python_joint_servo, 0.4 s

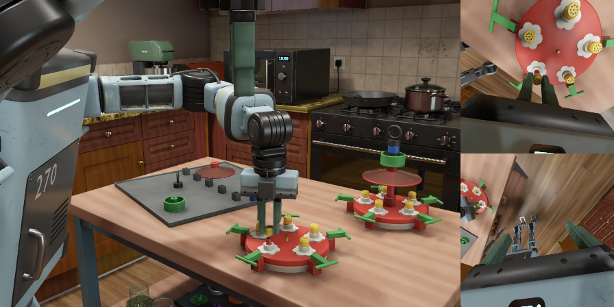R joints 140 45 -89 91 118 -115 52, 423 -266 423, 0 0 -100, 0 -100 0, 110. L joints 105 21 -99 89 91 -81 -37, 492 77 86, 0 0 -100, 97 -24 0, 18. Torso joints 491. Base. Camera 399 -795 473, 2 97 -25, 100 -2 -2
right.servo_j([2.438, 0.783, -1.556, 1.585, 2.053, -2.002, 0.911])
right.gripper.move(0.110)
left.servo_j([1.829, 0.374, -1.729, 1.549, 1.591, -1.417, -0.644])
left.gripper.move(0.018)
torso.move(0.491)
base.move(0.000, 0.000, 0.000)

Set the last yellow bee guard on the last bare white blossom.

left.servo_j([1.806, 0.373, -1.738, 1.545, 1.571, -1.400, -0.644])
left.gripper.move(0.000)
